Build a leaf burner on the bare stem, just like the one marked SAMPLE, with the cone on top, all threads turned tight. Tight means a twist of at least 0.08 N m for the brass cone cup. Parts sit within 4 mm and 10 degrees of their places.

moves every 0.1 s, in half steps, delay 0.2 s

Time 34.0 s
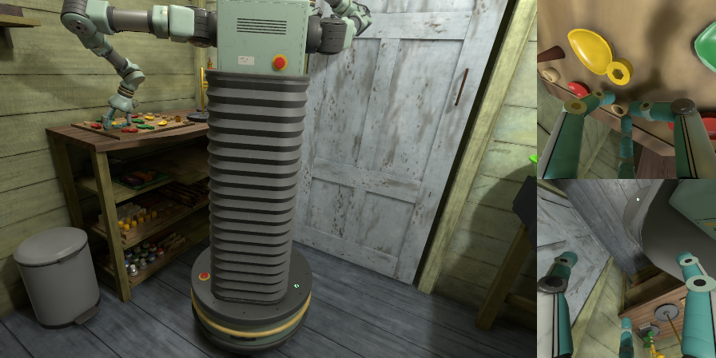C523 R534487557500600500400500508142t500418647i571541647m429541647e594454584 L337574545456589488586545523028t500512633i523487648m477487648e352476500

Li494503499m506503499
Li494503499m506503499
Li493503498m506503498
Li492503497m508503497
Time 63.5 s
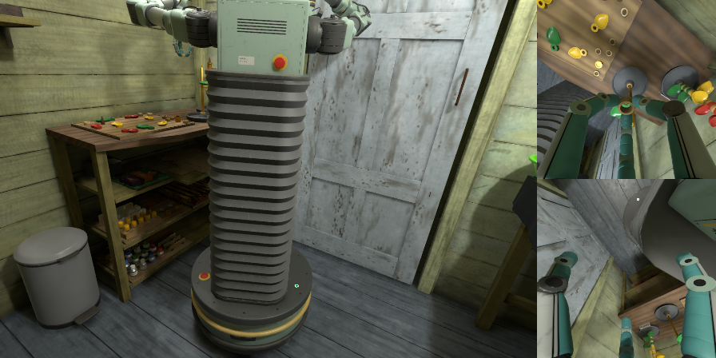C523 R534487557500600500400500508142t500418647i571541647m429541647e593454584 L396496634500600500449500586021t500518646i517490646m484491647e371461571

L581498512
L549498506
L522498500
hold
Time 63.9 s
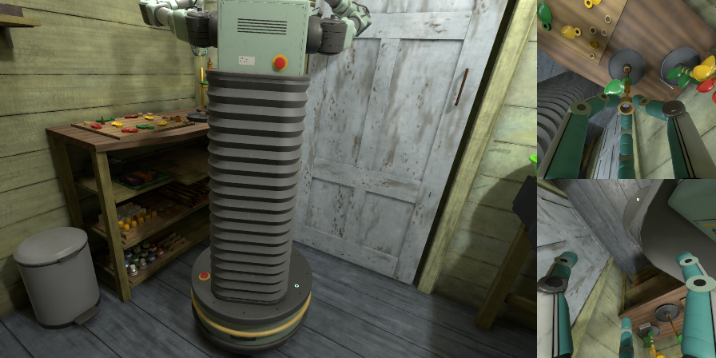C523 R535487558500600500400500508142t500418647i571541647m429541647e593454584 L412495638500600500449500586021t500518646i517490646m484491647e379459580

hold
hold
L501512498
L501528498498500499500
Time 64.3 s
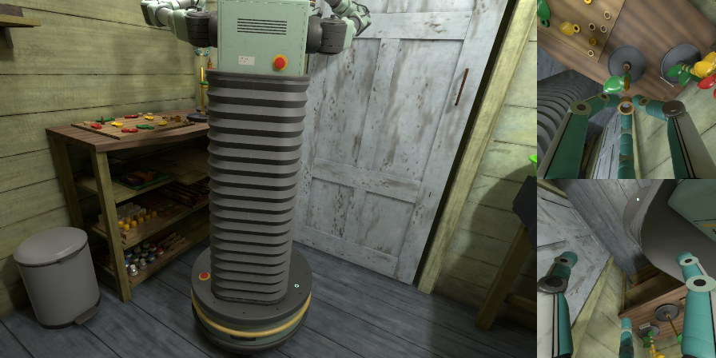C523 R534487557500600500400500508142t500418647i571541647m429541647e593454584 L415495638500600500449500586021t500518646i517490646m484491647e380459581

L499542497
L499548497
L499552497
L502552497
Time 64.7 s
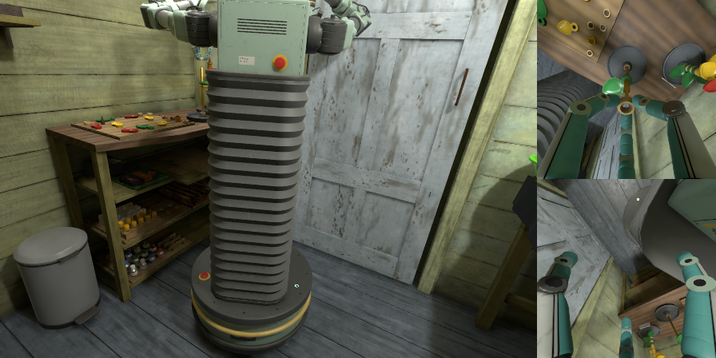C523 R535487557500600500400500508142t500418647i571541647m429541647e593454584 L415501638500600499449501586021t500518646i517490646m484491647e380462581

L502552497
L502552497
L502552497
L501550498
